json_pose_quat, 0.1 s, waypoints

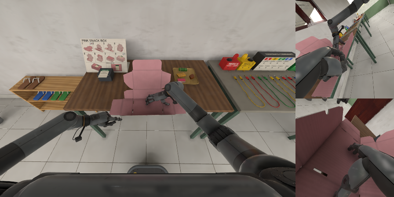R 579 -75 779, 6 1 -100, 8 100 1, 96, tips 17 -37 106, 32 130 106, 6 132 107, -20 131 104. L 400 230 823, 16 -34 -93, -41 83 -37, 0, tips 35 -77 95, 30 -110 121, 6 -40 65, -13 -38 59. Base. Head 0 52. Camera 122 0 1425, 62 0 -78, 0 -100 0
{"right": {"position": [0.579, -0.075, 0.779], "rotation": [0.031, 0.042, 0.999, 0.005], "gripper": 0.096, "thumb": [0.017, -0.037, 0.106], "index": [0.032, 0.130, 0.106], "middle": [0.006, 0.132, 0.107], "ring": [-0.020, 0.131, 0.104]}, "left": {"position": [0.400, 0.230, 0.823], "rotation": [0.040, -0.223, 0.956, -0.187], "gripper": 0.000, "thumb": [0.035, -0.077, 0.095], "index": [0.030, -0.110, 0.121], "middle": [0.006, -0.040, 0.065], "ring": [-0.013, -0.038, 0.059]}, "base": [0.000, 0.000, 0.000], "head": [0.000, 0.899]}

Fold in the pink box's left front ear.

{"right": {"position": [0.577, -0.077, 0.766], "rotation": [0.024, 0.038, 0.999, 0.000], "thumb": [0.016, -0.036, 0.106], "index": [0.032, 0.129, 0.106], "middle": [0.006, 0.124, 0.112]}, "left": {"position": [0.403, 0.234, 0.820], "rotation": [0.041, -0.225, 0.956, -0.185], "thumb": [0.035, -0.078, 0.095], "index": [0.030, -0.111, 0.120]}}
